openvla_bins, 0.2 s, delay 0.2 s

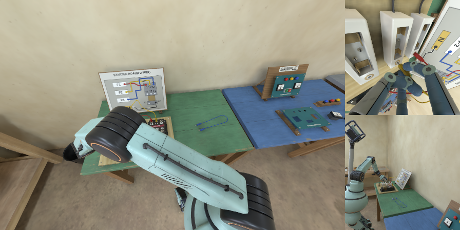R -306 100 730, 27 -14 95, 22 -95 -21, 19, tips 0 29 103, 10 4 143, -12 4 144. Base. Head -20 53. Camera 718, 0 -60 -80

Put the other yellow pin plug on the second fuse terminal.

128 129 128 128 128 128 7 128 128 128 128 128 128 128 128 128 128 128 128 128 128
